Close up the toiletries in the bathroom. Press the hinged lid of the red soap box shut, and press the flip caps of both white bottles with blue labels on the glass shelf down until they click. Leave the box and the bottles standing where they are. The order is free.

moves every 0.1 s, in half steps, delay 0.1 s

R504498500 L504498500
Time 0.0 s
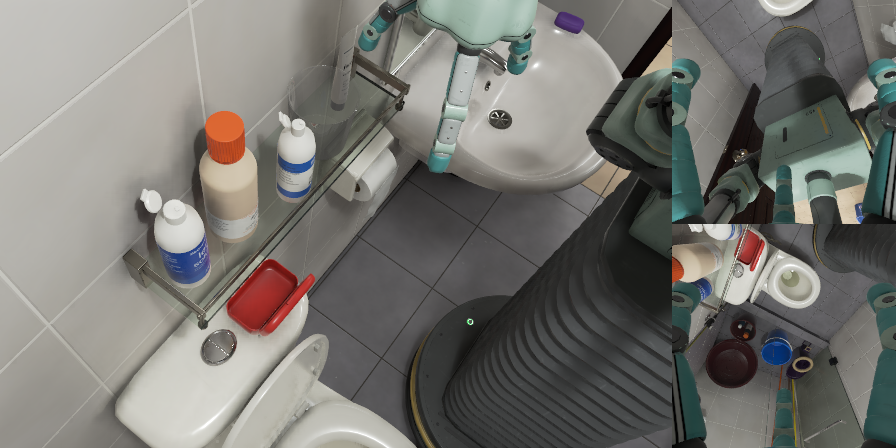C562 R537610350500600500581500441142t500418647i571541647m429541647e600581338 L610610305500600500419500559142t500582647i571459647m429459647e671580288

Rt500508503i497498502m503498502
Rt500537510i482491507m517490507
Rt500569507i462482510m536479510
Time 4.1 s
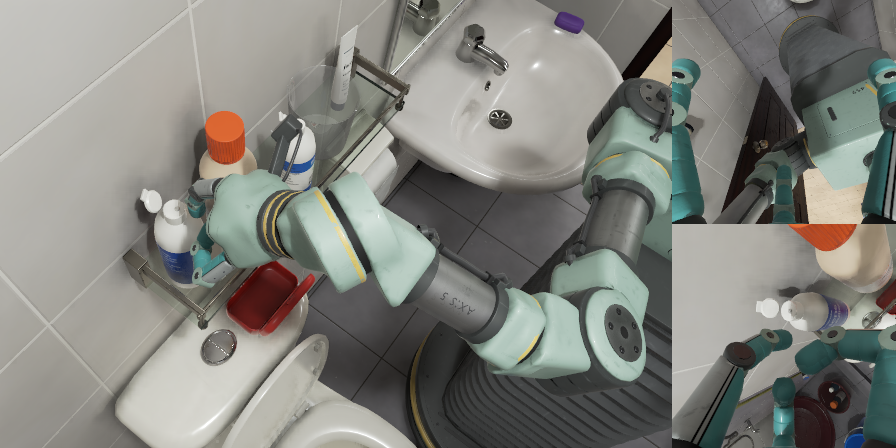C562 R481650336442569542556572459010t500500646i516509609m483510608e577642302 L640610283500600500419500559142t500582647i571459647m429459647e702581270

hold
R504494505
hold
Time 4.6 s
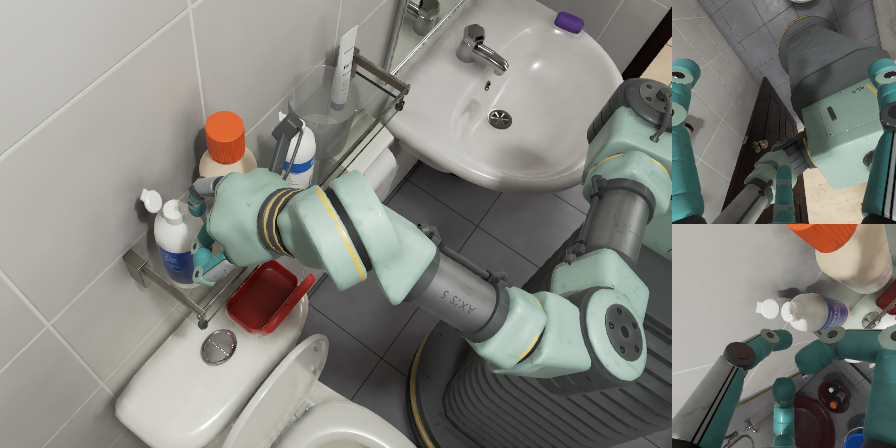C562 R481650336442569542556572459010t500500646i516509609m483510608e577641302 L640610283500600500419500559142t500582647i571459647m429459647e703581270

R499498502
R486500508
R467500518
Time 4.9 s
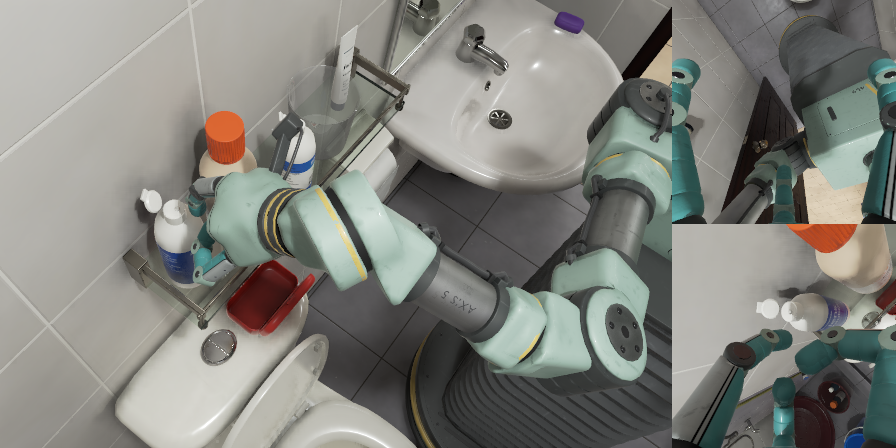C562 R481650336442569542556572459010t500500646i516509609m483510608e577641302 L640610283500600500419500559142t500582647i571459647m429459647e703581270

R448502528
R433504534
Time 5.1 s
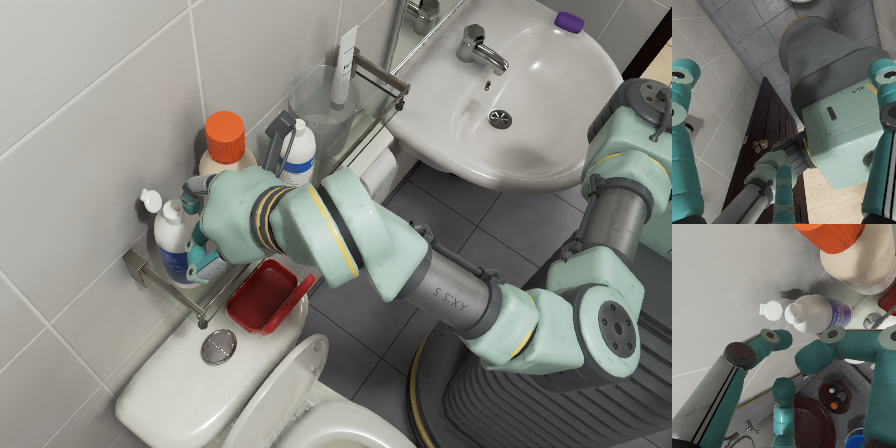C562 R478650337442569542556572459010t500500646i516509609m483510608e575641303 L640610283500600500419500559142t500582647i571459647m429459647e703581270

R426504539500502500500 L501498503
R424506538
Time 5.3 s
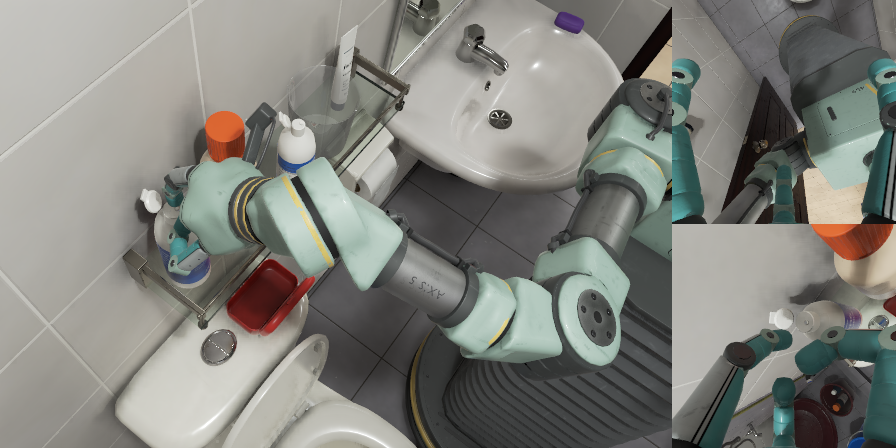C562 R473651339442569542556572459010t500500646i516509609m483510608e571641305 L640610283500600500419500559142t500582647i571459647m429459647e703581270

R431510531
R441516520
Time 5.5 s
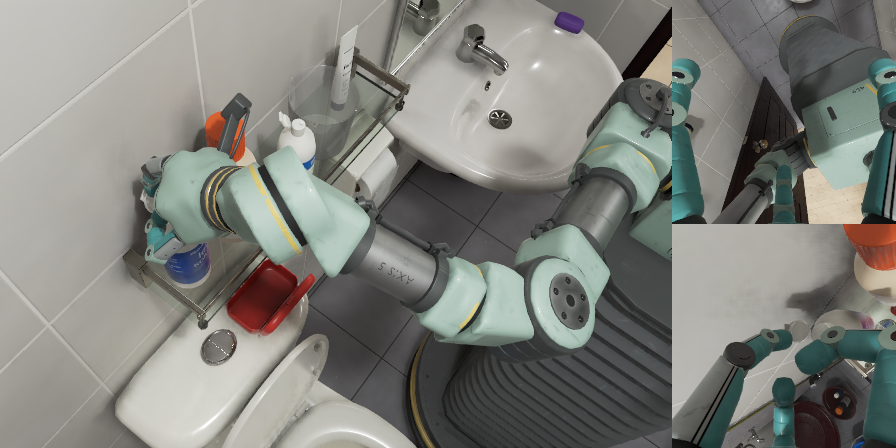C562 R467651342442570543556572459010t500500646i516509609m483510608e565641309 L640610283500600500419500559142t500582647i571459647m429459647e703581270

R458526509
R475534504
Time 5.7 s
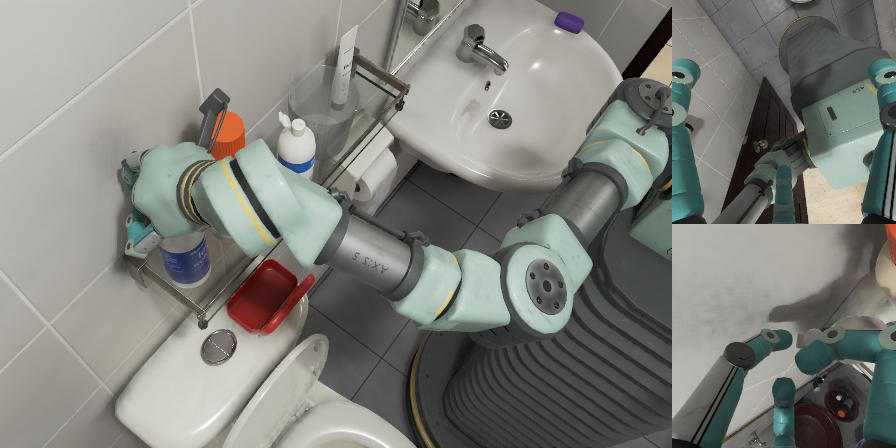C562 R462653344442570543556572459010t500500646i516509609m483510608e561641313 L640610283500600500419500559142t500582647i571459647m429459647e703581270

R495534502
R512530502
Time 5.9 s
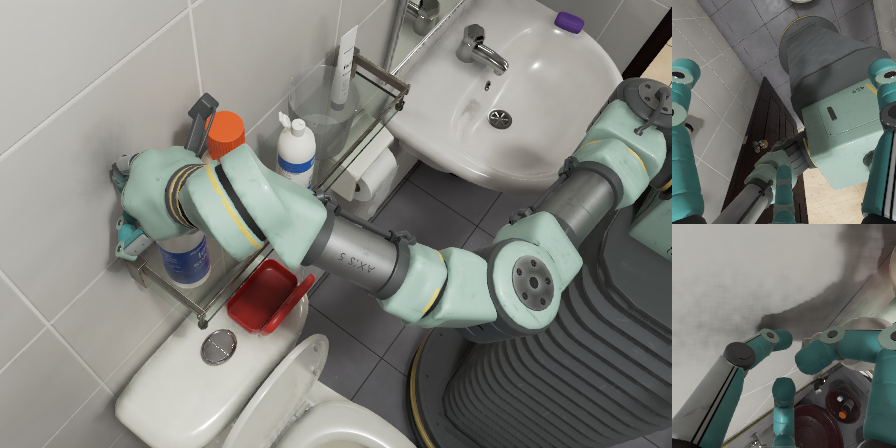C562 R460656344442570543556572459010t500500646i516509609m483510608e558642314 L640610283500600500419500559142t500582647i571459647m429459647e703581270

R530518500
R542508498
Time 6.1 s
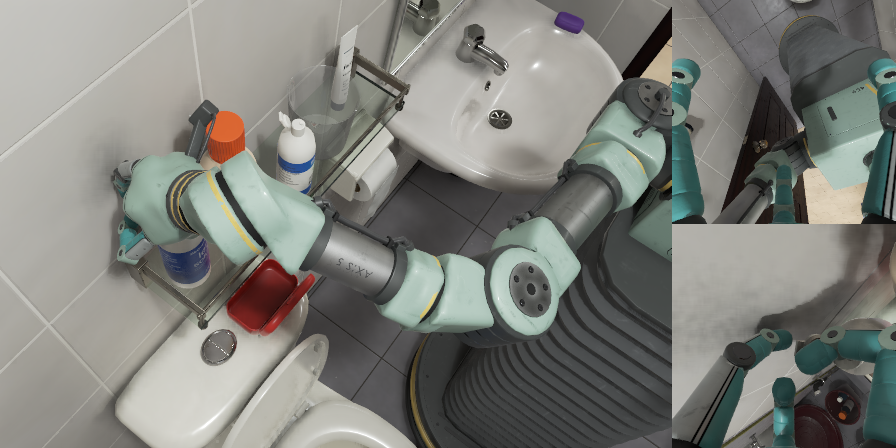C562 R460658344442569543556572459010t500500646i516509609m483510608e559644314 L640610283500600500419500559142t500582647i571459647m429459647e703581270

R545496497
R544490499
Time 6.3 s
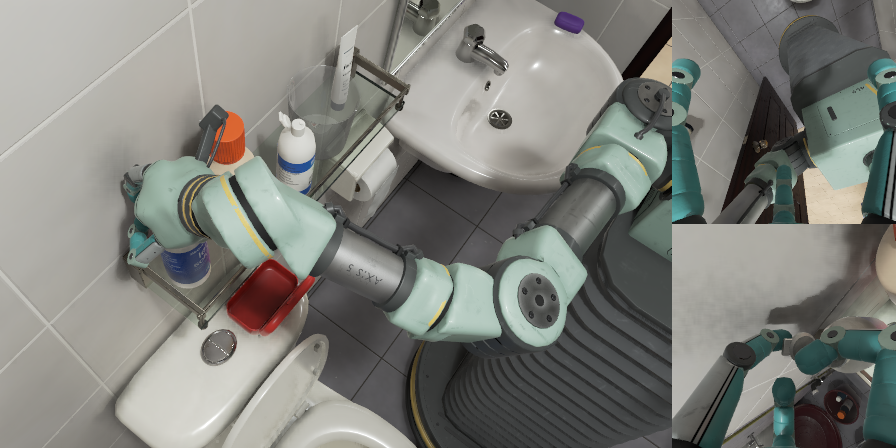C562 R463659344442569543556572459010t500500646i516509609m483510608e561646311 L640610283500600500419500559142t500582647i571459647m429459647e703581270

R540490497
R539492499
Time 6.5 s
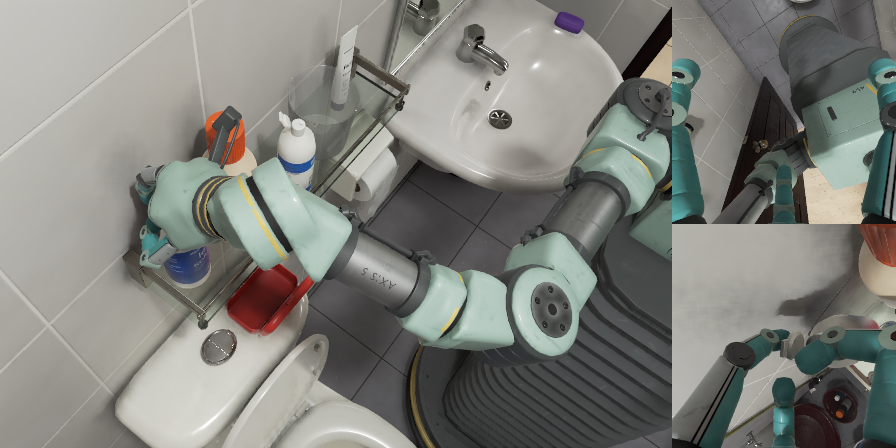C562 R466659344442569543556572459010t500500646i516509609m483510608e564646309 L640610283500600500419500559142t500582647i571459647m429459647e703581270

R538498498
R534504500
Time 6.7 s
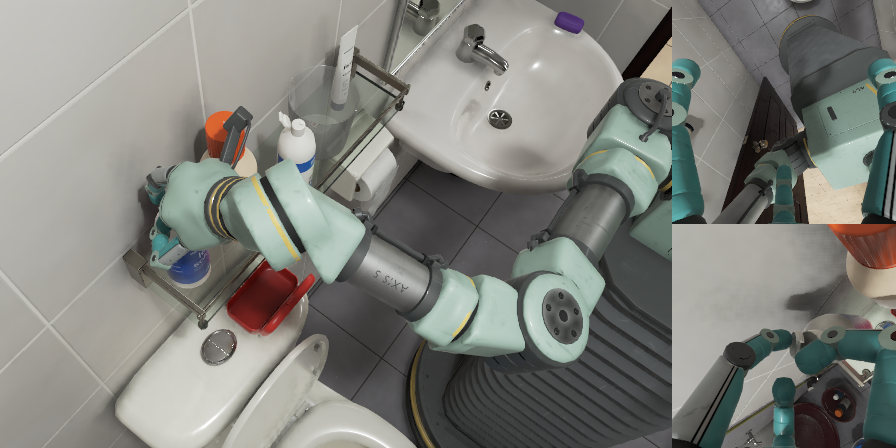C562 R469658343442569543556572459010t500500646i516509609m483510608e566646308 L640610283500600500419500559142t500582647i571459647m429459647e703581270

R525512500
R515518501
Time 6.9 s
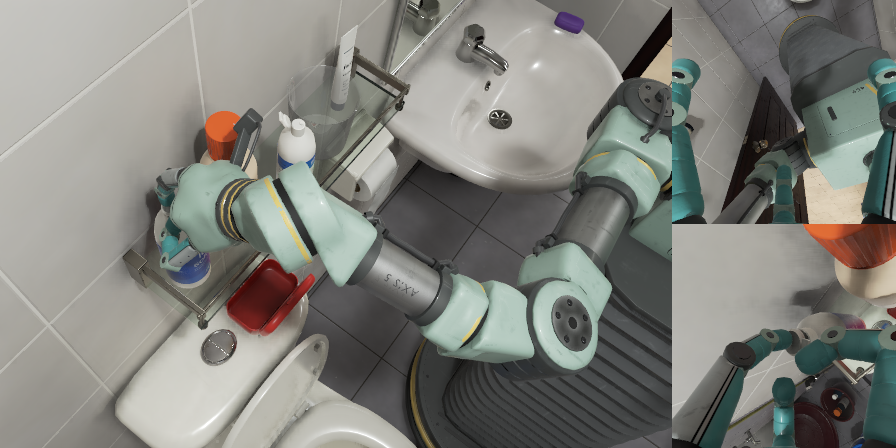C562 R471659343442569543556572459010t500500646i516509609m483510608e568646306 L640610283500600500419500559142t500582647i571459647m429459647e703581270

hold
R504514502
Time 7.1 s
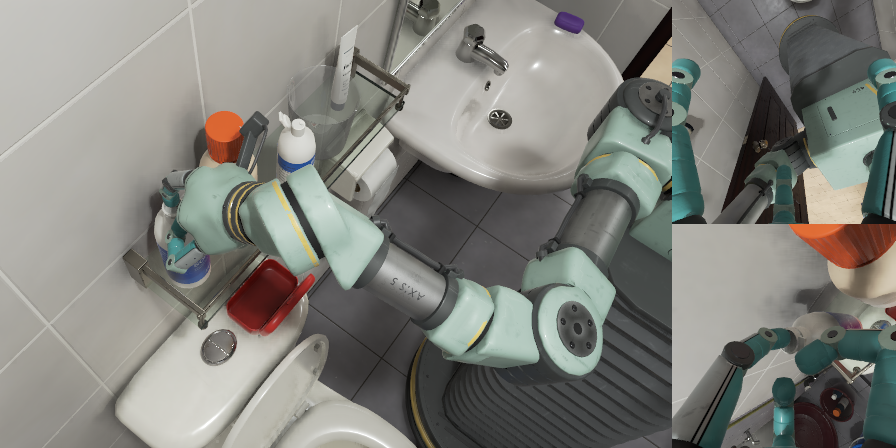C562 R473659343442569543556572459011t500497648i516509609m483510608e569647305 L640610283500600500419500559142t500582647i571459647m429459647e703581270

R501512503498500499500t500504499
hold
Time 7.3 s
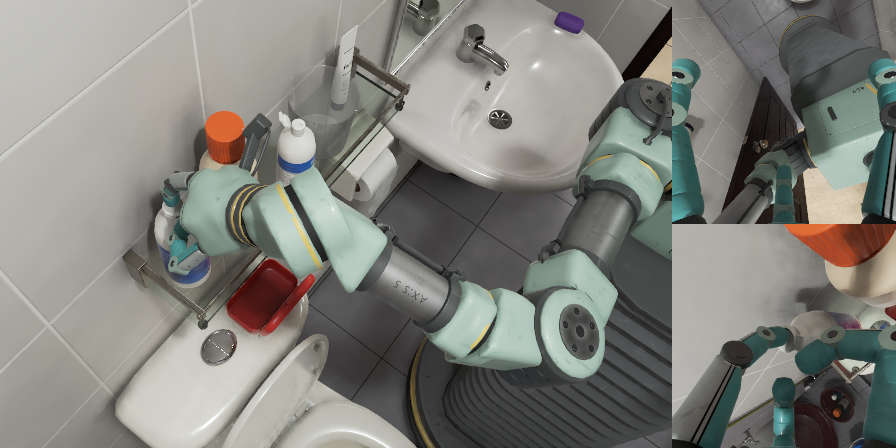C562 R473660343441569543555573459013t500495648i516509609m483510608e570648305 L641610283500600500419500559142t500582647i571459647m429459647e703581270

Rt500506498
Rt500508496
R497508505t500509496
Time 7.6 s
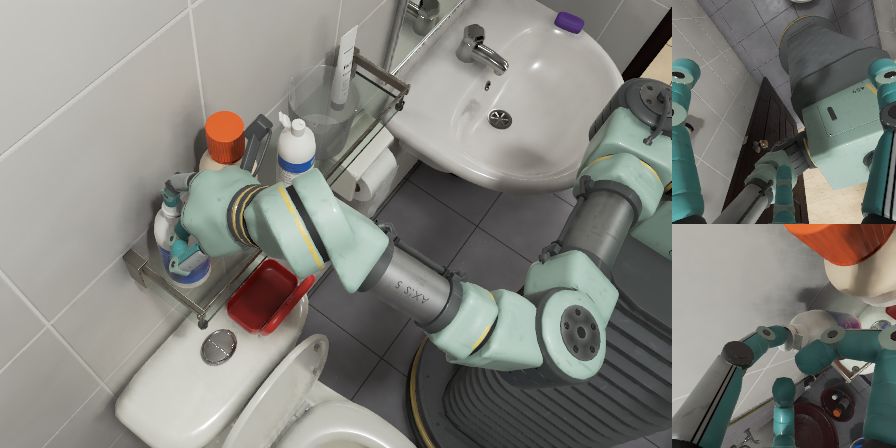C562 R473660342441568543555573459013t500495649i516509609m483510608e570648305 L641610283500600500419500559142t500582647i571459647m429459647e703581270

R497498505t500510495
R497484505t500510495
R497470505t500510495
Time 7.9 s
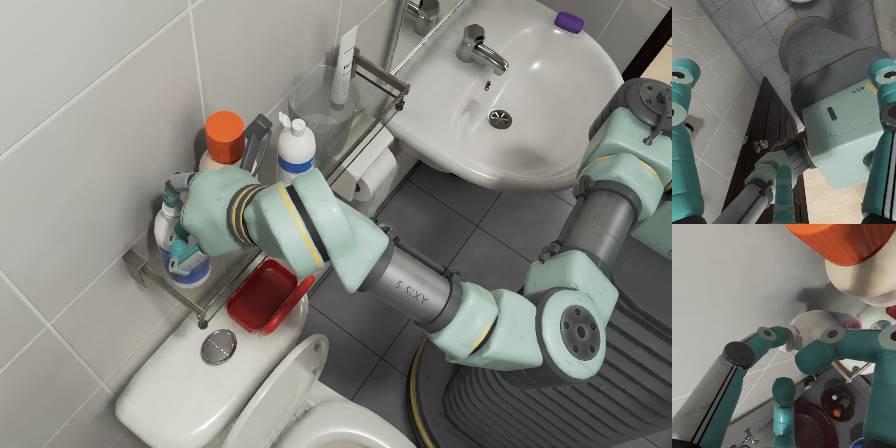C562 R473660343441569543555573459012t500496649i516509609m483510608e570648305 L641610283500600500419500559142t500582647i571459647m429459647e703581270

R503458504t500508495
R521448503501500498500t500501499
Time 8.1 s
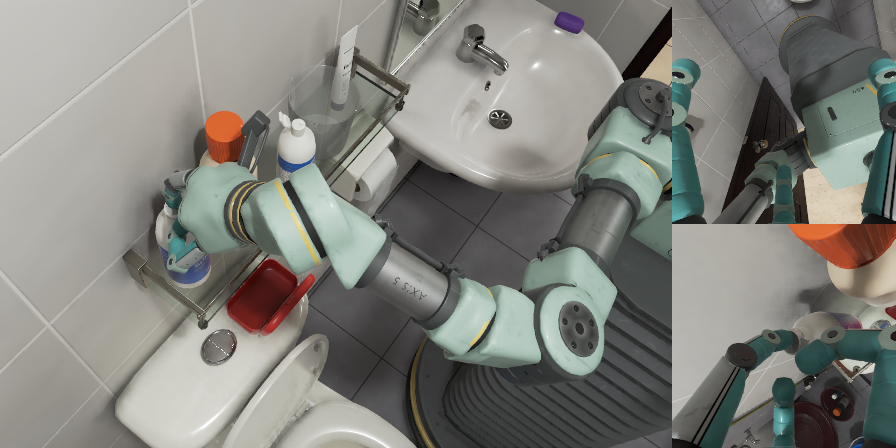C562 R472658343442569542556572459012t500503645i516509609m483510608e570647305 L640610283500600500419500559142t500582647i571459647m429459647e702581270

R549448502501498498500t500496502
R586462506506492497500t500494503
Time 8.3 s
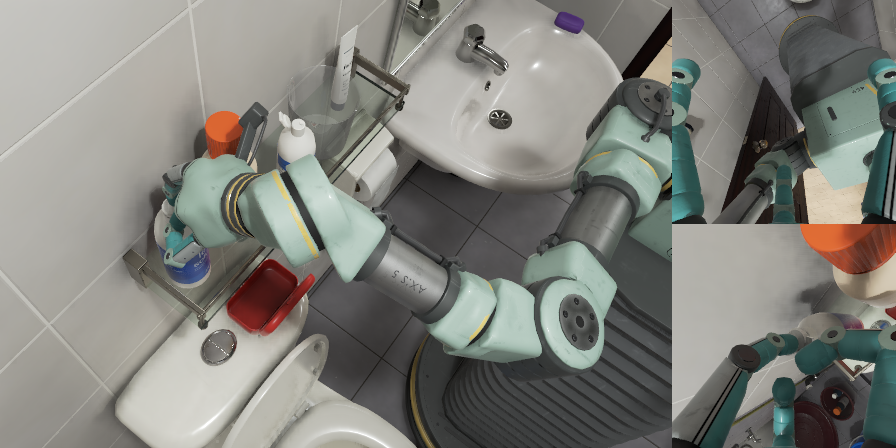C562 R473655343442569543556572459013t500506643i516509609m483510608e569644306 L640610283500600500419500559142t500582647i571459647m429459647e703581270

R616478518508488493500e595480456
R629494543511486492500
